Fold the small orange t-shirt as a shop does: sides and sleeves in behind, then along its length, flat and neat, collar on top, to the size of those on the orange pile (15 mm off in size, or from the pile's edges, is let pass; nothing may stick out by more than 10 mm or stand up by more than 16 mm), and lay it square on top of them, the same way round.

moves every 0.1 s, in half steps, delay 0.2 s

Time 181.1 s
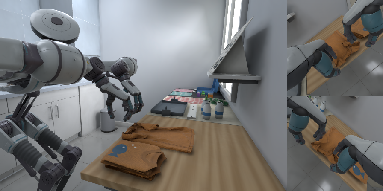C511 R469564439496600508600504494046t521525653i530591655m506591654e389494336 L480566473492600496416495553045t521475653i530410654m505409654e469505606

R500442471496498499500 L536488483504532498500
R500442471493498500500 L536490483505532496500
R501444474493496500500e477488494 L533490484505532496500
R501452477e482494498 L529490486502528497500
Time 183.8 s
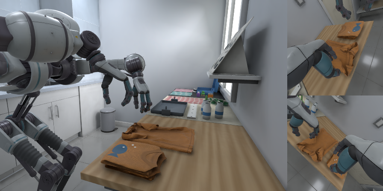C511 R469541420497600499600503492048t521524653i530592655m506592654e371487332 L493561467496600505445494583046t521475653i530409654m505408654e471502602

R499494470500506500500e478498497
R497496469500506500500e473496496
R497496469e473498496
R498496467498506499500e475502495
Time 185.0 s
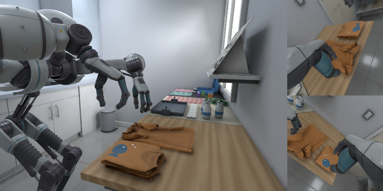C511 R467539399498600499598502480048t521524653i530592655m506592654e354487330 L493561467496600505445494583046t521475653i530409654m505408654e471502602

R495502465503506499500e469512496
R494500467503506499500e473516496 L500500500
R493502468503506499500e472520495
R494506469504504498500e477522499
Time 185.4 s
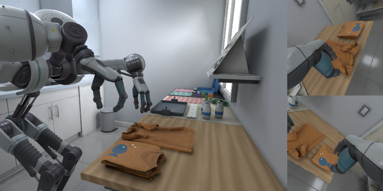C511 R466539392499600502597502475048t521524653i530592655m506592654e348490329 L493561467496600505445493583046t521475653i530409654m505408654e471502602

R495506472506504499500e475522497
R497506473506504499500e480524498
R497508476506504499500e480522498
R498510479506504499500e482526498
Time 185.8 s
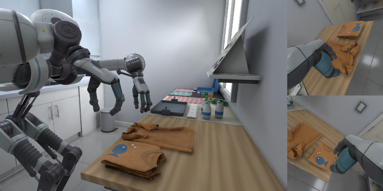C511 R465540386500600506596502472048t521524653i530592655m506592654e342495328 L493561467496600505445494583046t521475653i530409654m505408654e471502602

R499510480506502499500e487530498
R500512483506502499500e487528498
R503512485508502498500e487530498
R504512488508502498500e493532500
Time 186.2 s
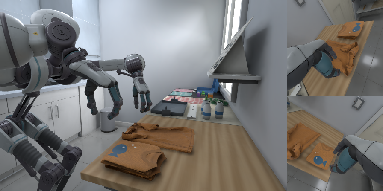C511 R465542381500599510595503469048t521524653i530592655m506592654e339501328 L493561467496600505445494583046t521475653i530409654m505408654e471502602

R504514491506500499500e494534498
R506514495506500499500
R509514497508500498500
R511516498508498498500
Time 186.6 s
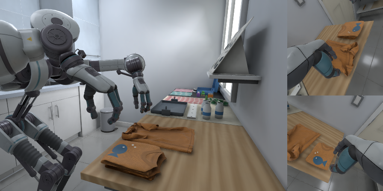C511 R465544379502599515595503469048t521524653i530592655m506592654e337507327 L493561467496600505445493583046t521475653i530409654m505408654e471502602

R512516501507496497500
R514514505507496497500
R518512510507496497500
R519512511507496497500
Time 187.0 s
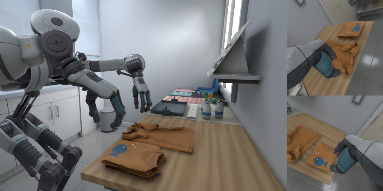C511 R468548379502598521595504470048t521524653i530592655m506592654e337510327 L493561467496600505445493583046t521475653i530409654m505408654e471502602

R520512514507496497500
R521512515507496497500
R524510519506494499500
R524510521506492499500
